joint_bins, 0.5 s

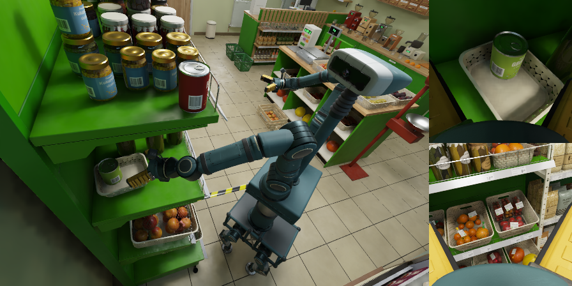R joints 9 -9 -21 131 84 61 42, 449 -269 1350, 75 66 -7, 66 -75 6, 87. L joints 19 -2 -31 104 93 19 64, 449 642 1364, 84 42 -34, 45 -89 0, 87. Torso joints 221. Camera 32 860 1956, 36 -60 -71, -78 -62 13

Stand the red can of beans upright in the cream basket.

128 128 128 128 128 128 128 254 155 83 129 131 28 164 205 254 128
